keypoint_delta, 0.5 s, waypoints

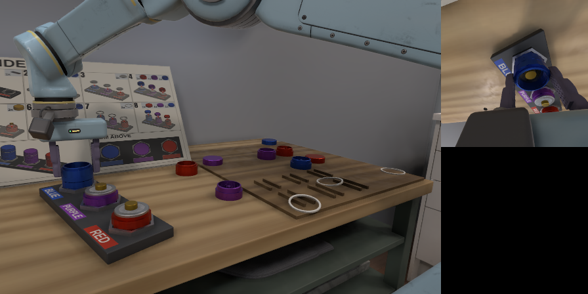R -278 153 485, 0 100 -1, 86 0 51, 51. Base. Camera 206, 1 21 98, 100 -2 0

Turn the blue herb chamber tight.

R498502521499500546499500453 B500500500
